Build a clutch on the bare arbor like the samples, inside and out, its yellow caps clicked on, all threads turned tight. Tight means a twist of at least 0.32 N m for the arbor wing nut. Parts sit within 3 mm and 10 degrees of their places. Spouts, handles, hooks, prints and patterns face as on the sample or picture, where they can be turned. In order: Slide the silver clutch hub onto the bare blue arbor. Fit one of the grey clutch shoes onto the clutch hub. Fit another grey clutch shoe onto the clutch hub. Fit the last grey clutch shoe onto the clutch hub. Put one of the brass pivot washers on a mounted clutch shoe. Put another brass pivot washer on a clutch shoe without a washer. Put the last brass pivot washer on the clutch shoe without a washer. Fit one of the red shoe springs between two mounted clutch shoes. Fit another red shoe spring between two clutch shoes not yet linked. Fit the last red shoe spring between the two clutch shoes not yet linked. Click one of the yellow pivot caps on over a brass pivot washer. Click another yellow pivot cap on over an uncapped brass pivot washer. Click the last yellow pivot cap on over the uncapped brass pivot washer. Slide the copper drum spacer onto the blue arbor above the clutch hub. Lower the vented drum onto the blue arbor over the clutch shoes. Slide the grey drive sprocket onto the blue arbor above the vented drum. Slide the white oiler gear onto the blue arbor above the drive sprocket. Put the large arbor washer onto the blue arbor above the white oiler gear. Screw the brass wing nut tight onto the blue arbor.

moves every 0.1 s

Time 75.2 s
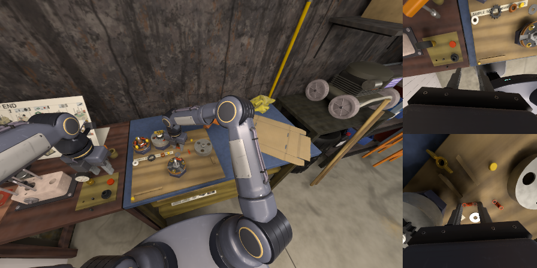C548 R467661369500600500595500469035e525565333 L412617311500600500600500501040e418534236

hold
hold
R501500499500500500493
R501500499500500500504
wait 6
R501494499
R501487498500499500500
R501478496500497501500
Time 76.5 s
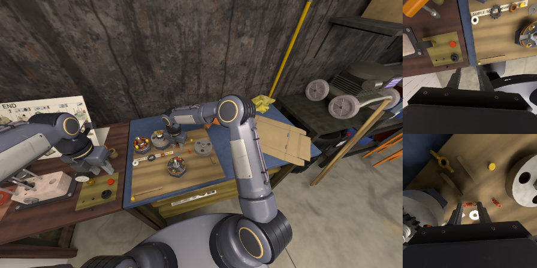C548 R467657369500600500596500471034e526563332 L412617311500600500600500501040e418534236

R502473492500493500500
R504472485500488500500
R505473480500484500500
R506476478500482500500
R505479478500481500500
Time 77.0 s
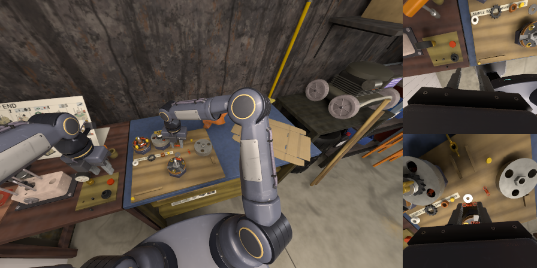C548 R469645361500600500600500493034e532555326 L412617311500600500600500501040e418534236

R505482478499482500500e514491493
R505484478499482500500
R506486479500482500500
R506487478500481500500
R506488478500482500500
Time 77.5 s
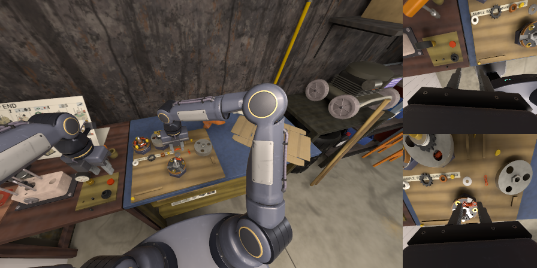C548 R472636348500600500595500532034e539549321 L412617311500600500600500501040e418534236

R505490478500482500500
R505491478500482500500
R506494479500482500500
R506497478500482500500
R505501478500482500500
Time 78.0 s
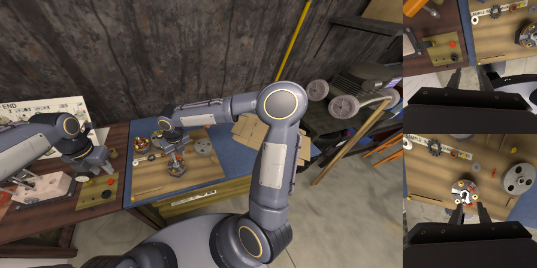C548 R475633337500600500578500562034e544545316 L412617311500600500600500501040e418534236

R505509481499484500500
R504517484499487500500
R502519491500493500500
R501516496
R501509499e499505506
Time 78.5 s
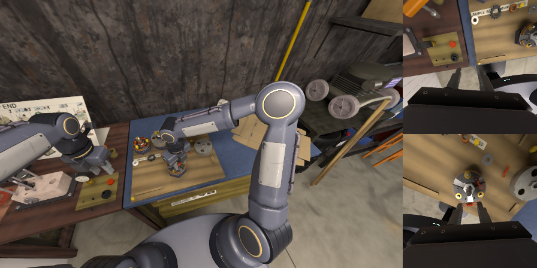C548 R476641331500600500568500574034e544546317 L412617311500600500600500501040e418534236

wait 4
R501499499
hold
hold
hold
R501510499500499500500
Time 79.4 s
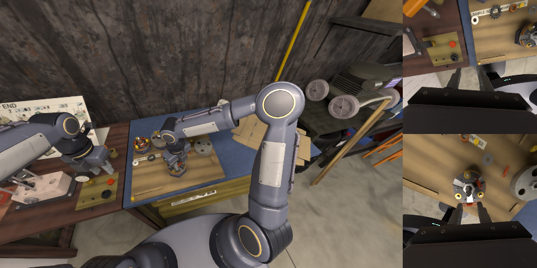C548 R476641331500600500568500574034e545547318 L412617311500600500600500501040e418534236

R501518500500498500500
R501516500
R501508499
R500504499
R500503499
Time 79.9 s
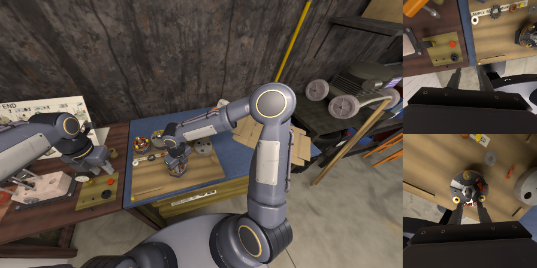C548 R476647332500600500566500575034e542549321 L412617311500600500600500501040e418534236

R501505499
R501507499
R501507500
R501508499
hold
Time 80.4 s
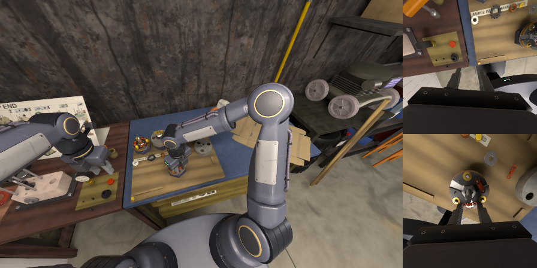C548 R476649332500600500566500575034e542549321 L412617311500600500600500501040e418534237

hold
R501504499
R501500499499499500510
R501499499499499500505
R501500499500500500500
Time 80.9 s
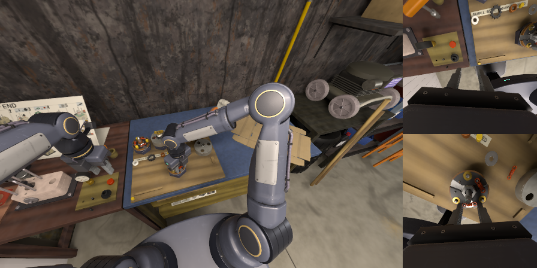C548 R476648332500600500566500575034e542549321 L412617311500600500600500501040e418534236

R501500499
hold
hold
R501498499
R501492499
R501483500
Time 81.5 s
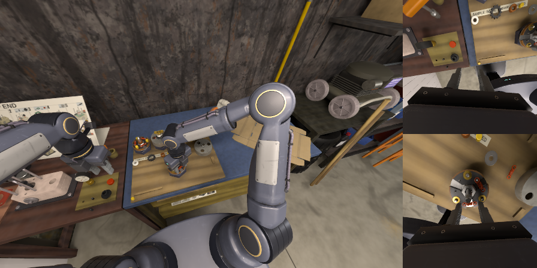C548 R476647331500600500566500575039e543549320 L412617311500600500600500501040e418534236

R501473501500501500500
R501468505500502500500
R504470518500506500500
R508477532500512500482
R510497539500514500500
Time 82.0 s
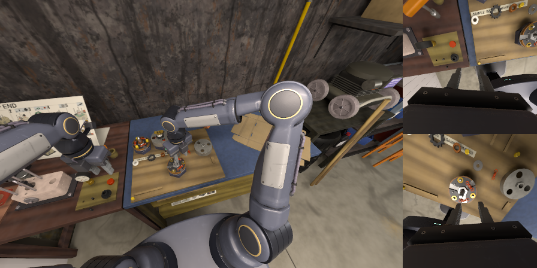C548 R477633340500600500573500568039e547546316 L412617311500600500600500501040e418534236

R510516542500515500500e498514519
R510529540500514500500e495519523
R509534536500513500500e494520522
R507534528501511500500
R506532521501508500500
